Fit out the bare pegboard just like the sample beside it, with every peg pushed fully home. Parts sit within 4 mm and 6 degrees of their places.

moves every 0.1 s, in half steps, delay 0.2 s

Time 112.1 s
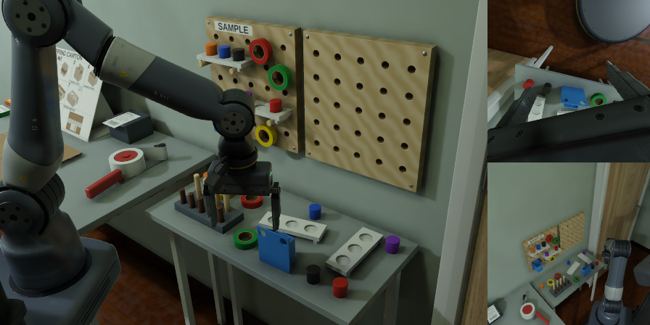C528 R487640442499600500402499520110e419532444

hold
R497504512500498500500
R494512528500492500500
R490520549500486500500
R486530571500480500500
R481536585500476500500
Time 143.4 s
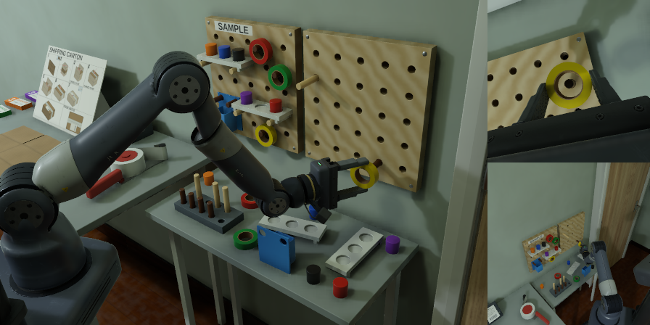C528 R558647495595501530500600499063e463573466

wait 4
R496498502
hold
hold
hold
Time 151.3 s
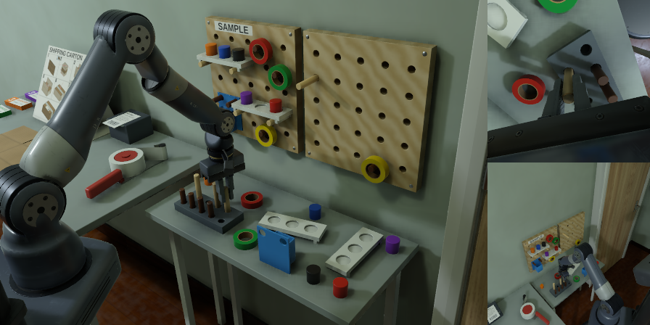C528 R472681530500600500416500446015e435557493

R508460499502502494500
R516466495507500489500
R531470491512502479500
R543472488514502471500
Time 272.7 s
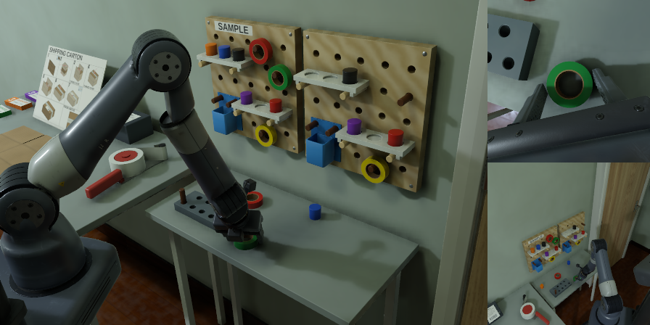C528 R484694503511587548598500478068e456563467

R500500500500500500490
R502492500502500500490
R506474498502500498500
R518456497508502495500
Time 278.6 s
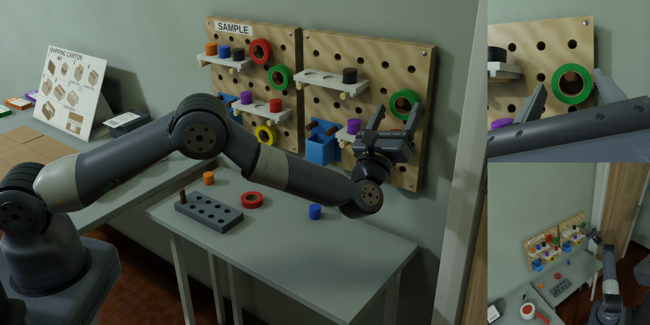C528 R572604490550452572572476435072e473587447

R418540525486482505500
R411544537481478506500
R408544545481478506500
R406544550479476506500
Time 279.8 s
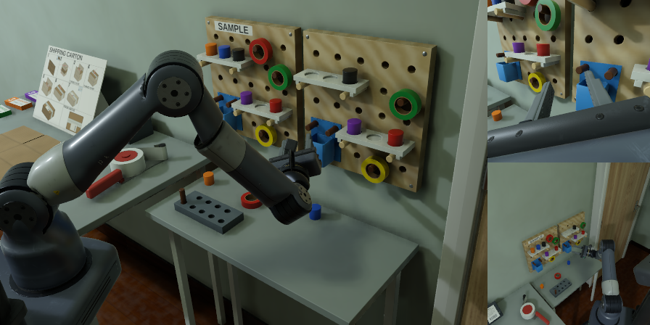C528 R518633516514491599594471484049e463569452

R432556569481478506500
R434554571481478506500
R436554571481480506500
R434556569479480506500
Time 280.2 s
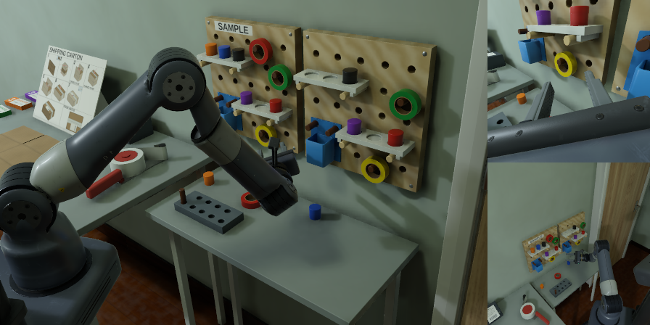C528 R503645531498506600597474504049e463570461

R434554567481480506500
R434554567481480506500
R434554567481480506500
R432554567481480506500
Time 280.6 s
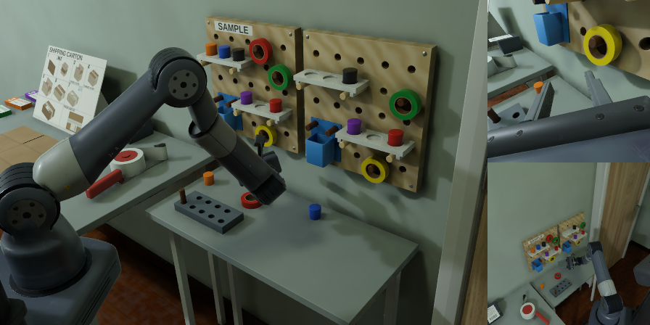C528 R489658546482519596596481522049e461573473

R432554567482480505500
R433552563482480505500
R433552561482482505500
R437550559484484505500
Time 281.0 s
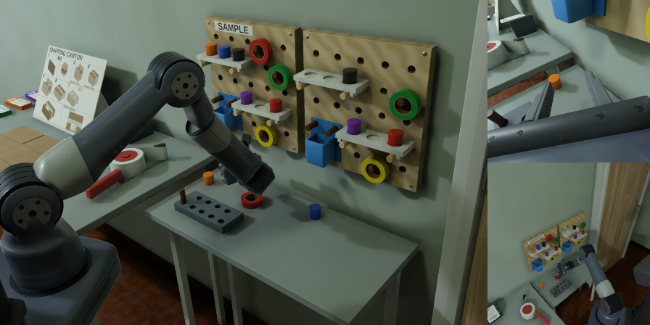C528 R474670561466532589592490539049e458578486

R443544554486484505500
R457532539490488503500
R470520524494492502500
R485508511
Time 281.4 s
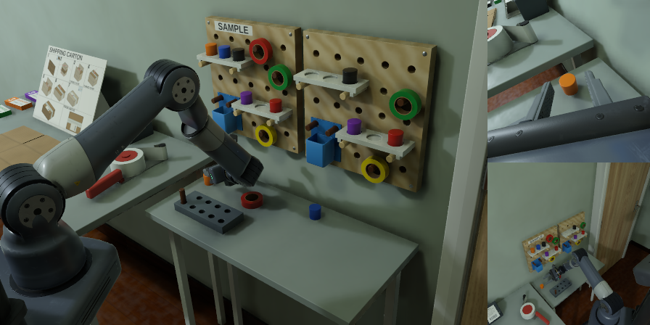C528 R462680573455540580586498550049e453586498

hold
R500498498
hold
hold
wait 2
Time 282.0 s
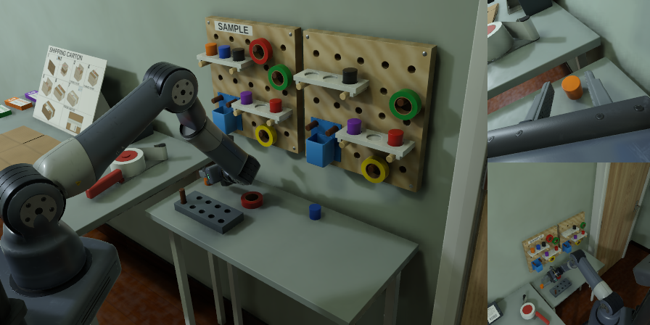C528 R458683576452542577585500553049e452588501

R500496496
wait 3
R496508504498500500500
R491520509
R487530513
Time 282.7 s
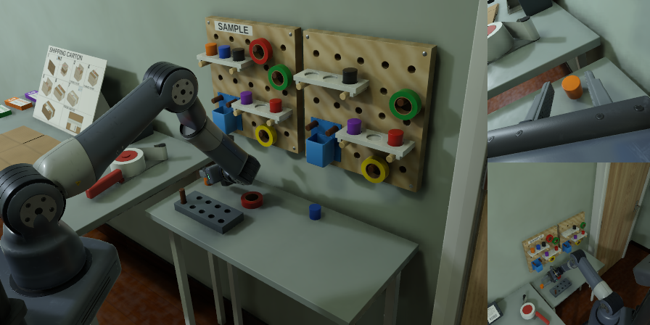C528 R458683576452542577585500553049e452588501

R487532515
R491526515
R493520511
R496510506
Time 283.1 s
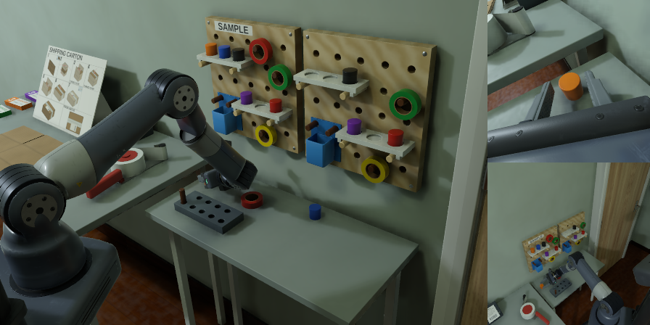C528 R455690579452542577585500553049e452592504

hold
R498498498
hold
R498498498500500500460
R500498498500500500460
R500498498500500500460
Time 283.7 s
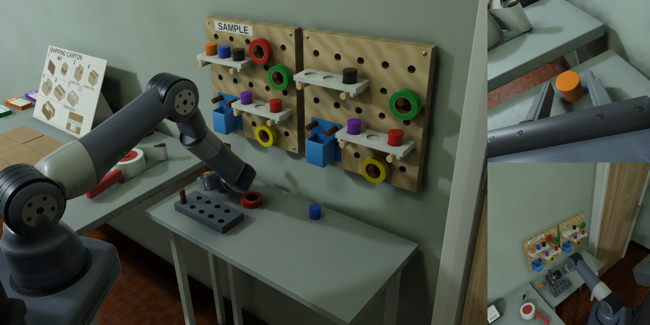C528 R455692580452542577585500553049e451595505

R500498500500500500462
hold
hold
R498496498
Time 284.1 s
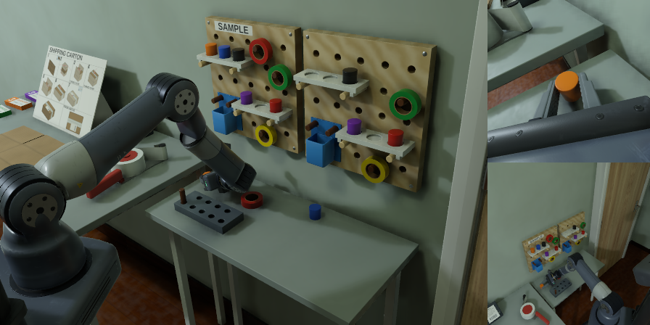C528 R455692580452542577585500553031e451595505

R500480494500502500500
R505462490500504500500
R516444477500508500500
R525432464500514500500
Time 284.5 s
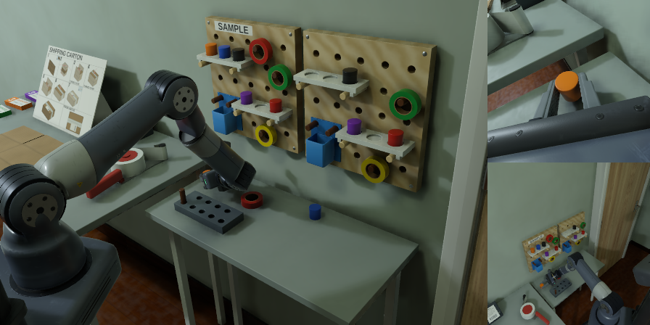C528 R455689580453543577585500552031e451593505

R532422454500518500500
R536416451500520502500
R540412449498520502500
R540412451498520500500
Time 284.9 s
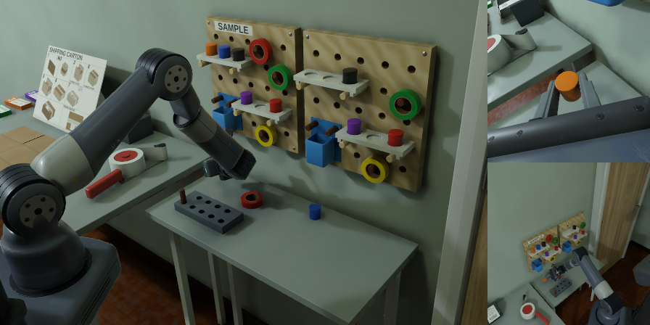C528 R461674572462543582591501542031e450579498

R540410455500518500500
R540412457500518500500
R540412457498520500500
R540410457498520500500
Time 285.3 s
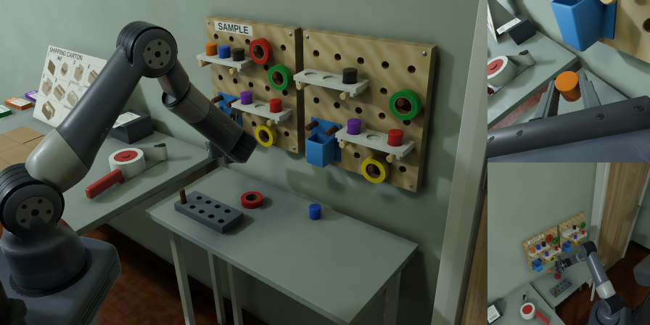C528 R470655561474543586596501528031e446562486

R542410457500520500500
R544412457500520500500
R547410460500522500500
R549412462500522498500
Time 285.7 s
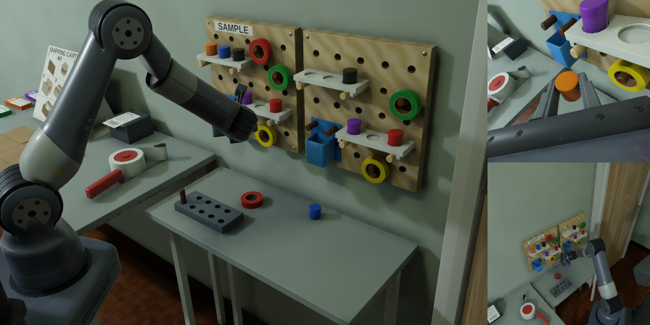C528 R480635552488544589599502513031e439549474

R555412466502522498500
R559412469502522498500
R558414475502522498500
R560412477502524498500
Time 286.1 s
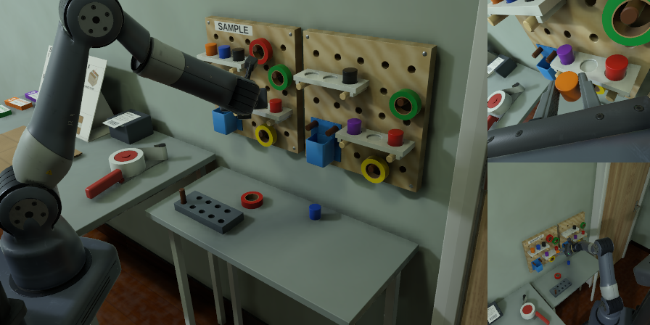C528 R492616544503544590600501496031e430540465

R562412481502524498500
R566414481502524498500
R576426478502526498500
R584444477502526498500
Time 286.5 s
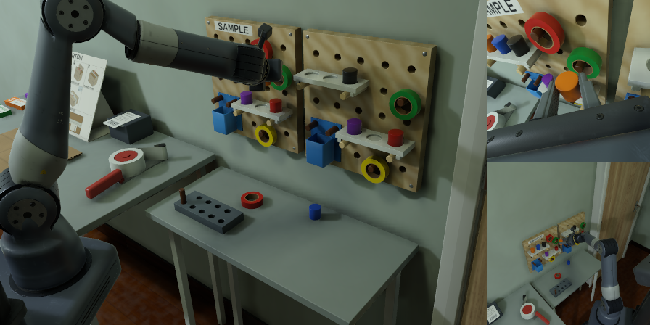C528 R505597540519542589598500478031e424536460

R588470475500526500500
R585496473500524500500
R562510479500518500500
R541512485500512500500
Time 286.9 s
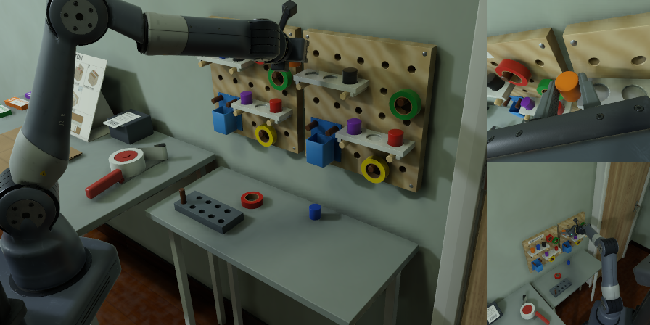C528 R522587535534542584593500462031e426537459

R519506492500506500500
hold
hold
hold
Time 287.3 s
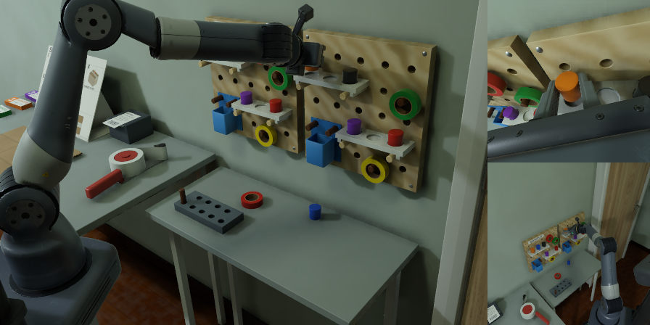C528 R532589532542542580589500454031e431540460

hold
hold
R496500502
hold
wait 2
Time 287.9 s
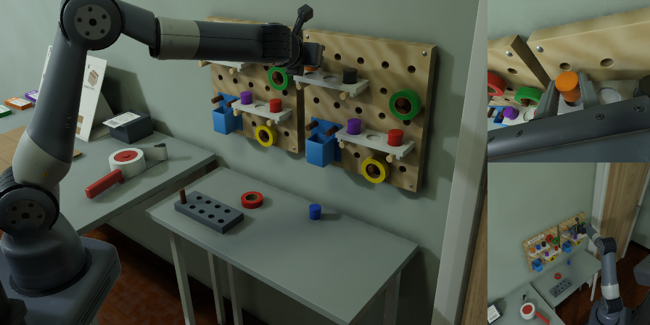C528 R532590532542542580588500453031e431539460

R500508498
R500516498498500502500
R500520498
R498516500500500500500
R498510500
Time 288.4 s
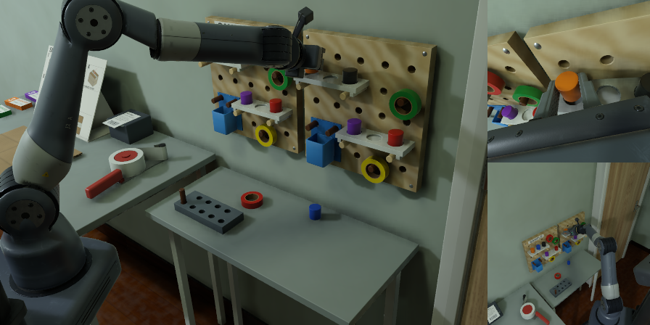C528 R532591532542543580588501453031e432540460

hold
hold
R498500498500500500510
R498500498500500500509
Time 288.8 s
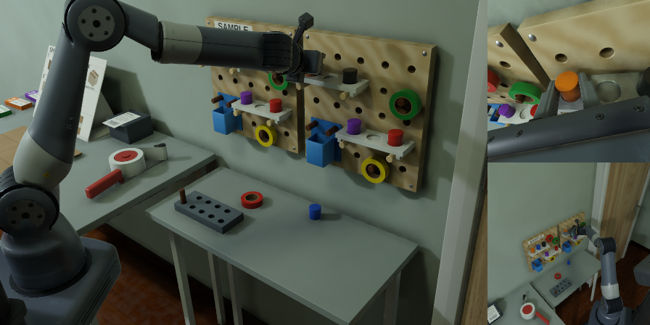C528 R532594532542543580588501453031e432540460

hold
hold
R498494498
R493482489
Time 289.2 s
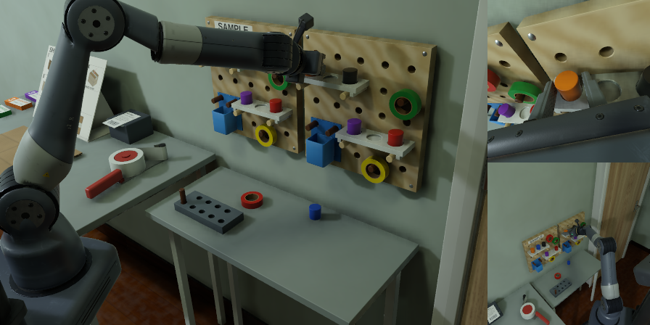C528 R532594532542543580588501453041e432540460

R486470479
R482468472
R479478466498500500500
R472502456496498500500
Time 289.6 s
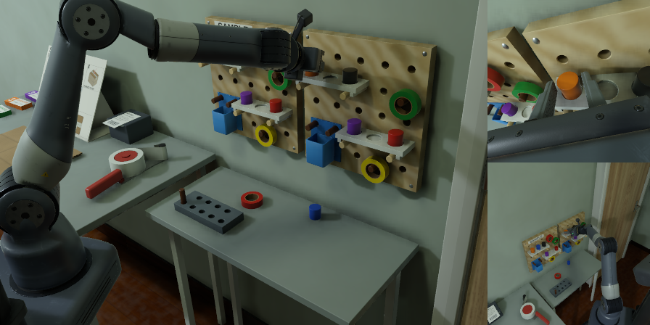C528 R531592530542543580588501453040e430539459

R464526447496494502500
R472554454496492504500
R483578464494492503500
R496596478494492503500
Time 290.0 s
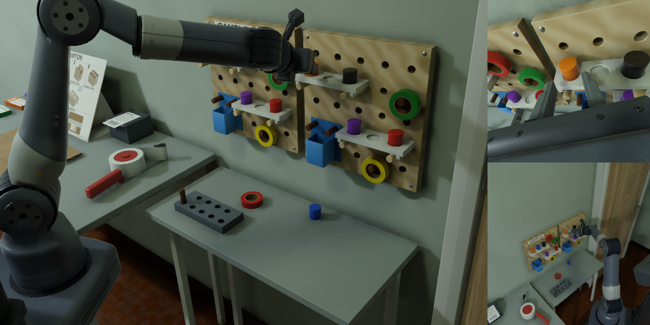C528 R525591520540545580589500455040e425535454

R503604488494492503509
R508606495494492502500
R506602495496494502500
R505604492496494504500
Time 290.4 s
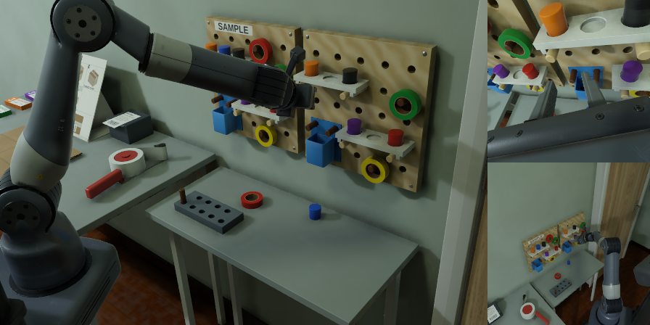C528 R523611515534549580592500461043e432539454

R505602492496492502500
R507602493496492502500
R506604495496494502500
R506602500496494502500
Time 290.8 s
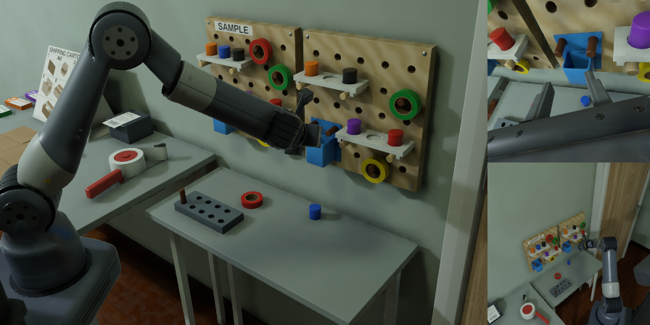C528 R525634513529552580594501466049e445549455

R507600507496492502500
R509600515496492500500
R510600523496492500500
R512590529496494500500
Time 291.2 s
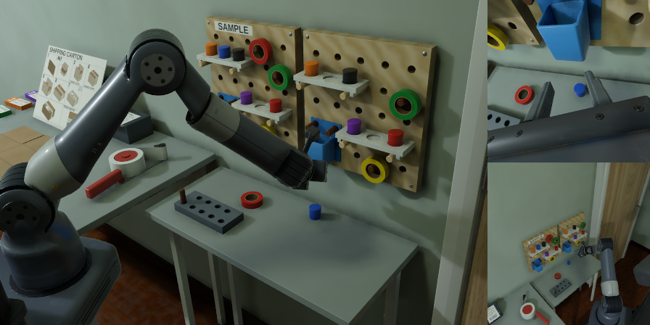C528 R527657513524555580596501471049e458562457

R511584531498494500500
R508564525
R505540516498498498500
R501518508
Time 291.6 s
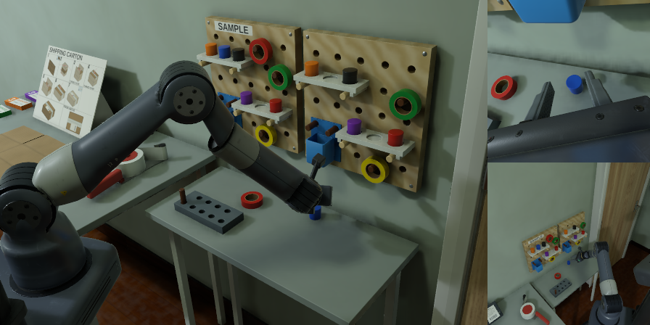C528 R530677519519557580597500477049e467578462

hold
hold
hold
hold
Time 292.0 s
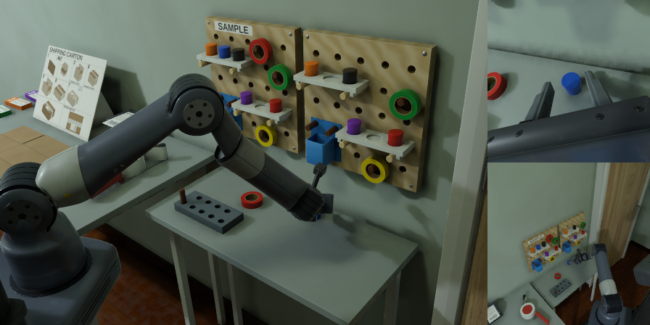C528 R531683522519557580597499478049e469584463

R501514510500500502500
R502532520
R502540522
R503534518
R501520512
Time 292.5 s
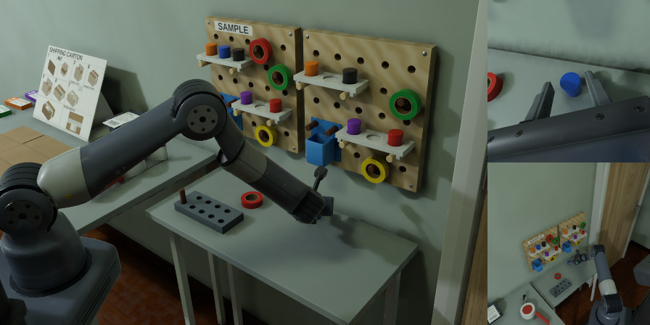C528 R531687524518558580597500478049e470587465

R500506504
hold
hold
hold
hold
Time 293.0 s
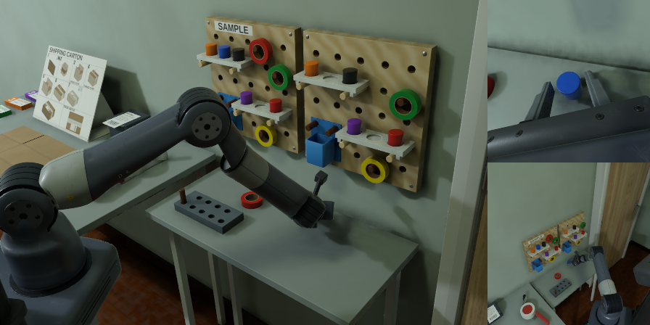C528 R532692526518558580597500478049e471592467

R500498498
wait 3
R498498500502498500460
R498498500502498500460
R498498500500500500460
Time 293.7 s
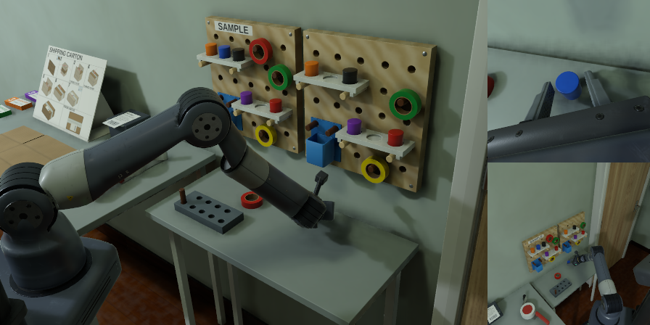C528 R532692526518557580597500478049e471592466

R498498500500500500463
hold
hold
R498488498
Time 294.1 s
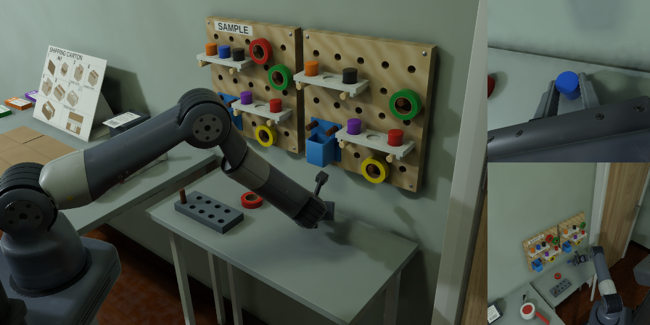C528 R532692526517557580598501478031e471592466

R496468496500502500500
R493444485498506500500
R488424473498508502500
R485412463498510504500
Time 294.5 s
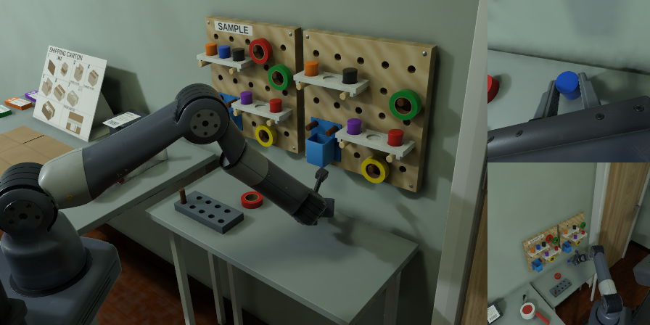C528 R532687525518557580597501477031e471589466

R484402456496510504500
R485400459496510504500
R487396465498512502500
R492396473500514502500
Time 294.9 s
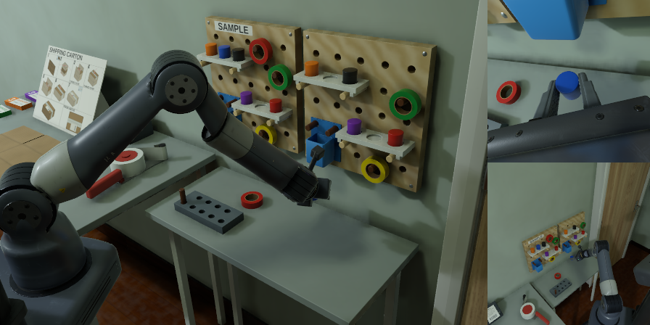C528 R529671518523559577596502470031e463571461

R498392480500514502500
R501390486498512500500
R502390494498512500500
R504390498500514498500
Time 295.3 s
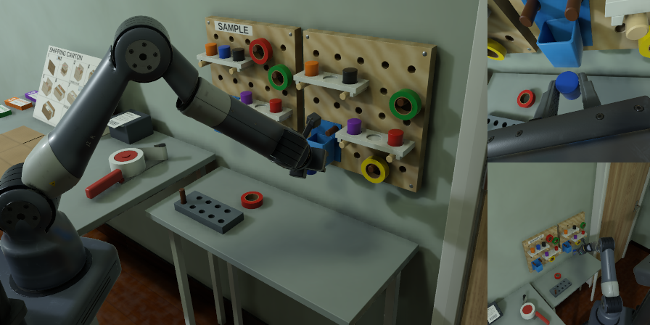C528 R528645511530561574591503460031e451554457

R504388496500514498500
R504388496502514498500
R502390496502514498500
R502388496500514498500
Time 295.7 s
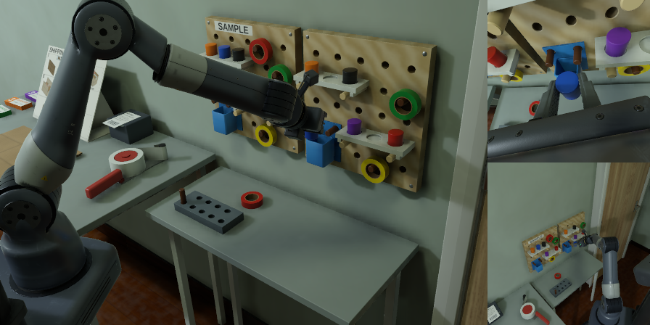C528 R529621510538561570587502451031e437543455

R502388496500514496500
R508400503502514496500
R517418513502514498500
R532446531502514498500
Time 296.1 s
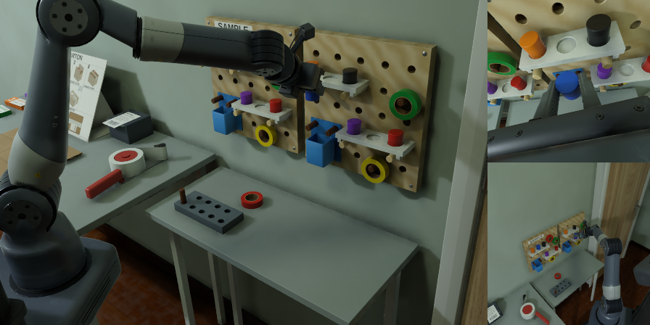C528 R529599510546559566582501443031e426536454

R544478548502514496500
R546504552500510498500
R535512541500506498500
R520510526
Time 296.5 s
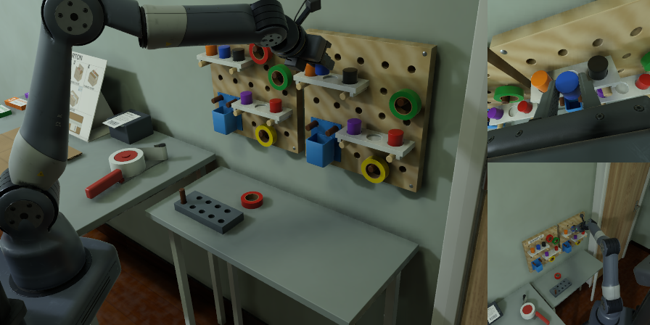C528 R537587518554558561575500434031e426536457

R507504511
hold
hold
hold
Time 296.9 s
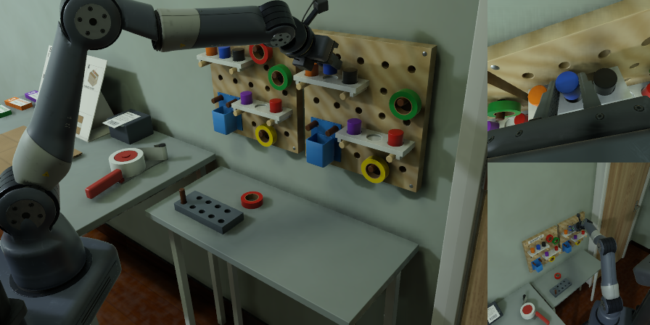C528 R542589522556557560573500432031e431539460

hold
R498508500500500502500
R498518500
R498522500
R500518500
R498510500
